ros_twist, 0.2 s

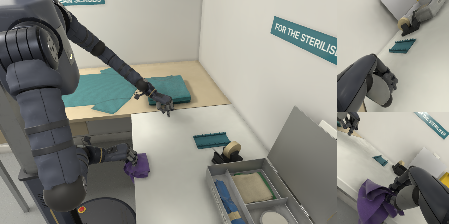R 275 -98 910, 53 4 -85, 85 6 53, 1, tips 15 34 125, 22 51 126, 4 50 126, -13 47 122, -28 49 109. L 517 181 907, 25 -23 -94, -70 63 -34, 0, tips 21 -45 81, 17 -48 125, 6 -44 74, -10 -40 67, -22 -39 60. Base. Camera 236 -794 1611, 23 80 -56, 96 -28 -1

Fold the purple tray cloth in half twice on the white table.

right_twist: {linear: {x: -0.004, y: 0.003, z: -0.006}, angular: {x: 0.00, y: 0.00, z: 0.00}}
right_gripper: {position: 0.000}
right_thumb: {thumb_x: 0.000, thumb_y: 0.000, thumb_z: 0.000}
right_index: {index_x: 0.000, index_y: 0.000, index_z: 0.000}
right_middle: {middle_x: 0.000, middle_y: 0.000, middle_z: 0.000}
right_ring: {ring_x: 0.000, ring_y: 0.000, ring_z: 0.000}
right_little: {little_x: 0.000, little_y: 0.000, little_z: 0.000}
left_twist: {linear: {x: -0.037, y: -0.044, z: 0.007}, angular: {x: 0.00, y: 0.00, z: -0.07}}
left_gripper: {position: 0.000}
left_thumb: {thumb_x: 0.000, thumb_y: 0.000, thumb_z: 0.000}
left_index: {index_x: 0.000, index_y: 0.000, index_z: 0.000}
left_middle: {middle_x: 0.000, middle_y: 0.000, middle_z: 0.000}
left_ring: {ring_x: 0.000, ring_y: 0.000, ring_z: 0.000}
left_little: {little_x: 0.000, little_y: 0.000, little_z: 0.000}
cmd_vel: {linear: {x: 0.000, y: 0.000}, angular: {z: 0.00}}
